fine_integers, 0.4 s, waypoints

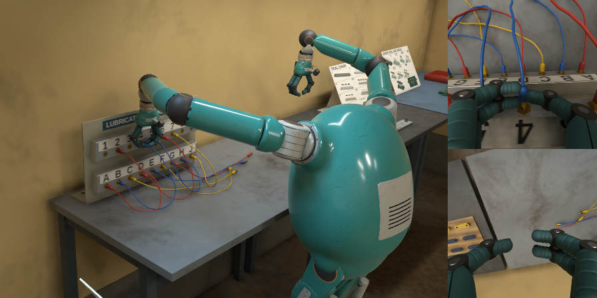R 451 -278 303, 5 0 -100, 1 100 0, 24, tips 0 -21 129, 12 20 130, -12 20 130. L 562 399 179, 9 1 -100, -5 100 0, 5, tips 0 13 129, 12 -10 130, -12 -9 131. Base. Camera -936 1337 861, 70 -61 -36, -64 -76 5
45140,-27751,30323,214,30943,-19,2435,0,-2143,12949,1151,1984,13045,-1152,2019,13028,56157,39942,17893,-812,30463,67,529,0,1300,12882,1152,-981,13019,-1151,-898,13102,0,0,0

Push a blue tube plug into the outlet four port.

45206,-27755,30241,217,30954,-14,2420,0,-2148,12940,1152,1995,13037,-1151,2030,13021,56720,39990,17893,-861,30416,94,0,0,-608,11378,1152,519,12119,-1152,602,12199,45,9,-12
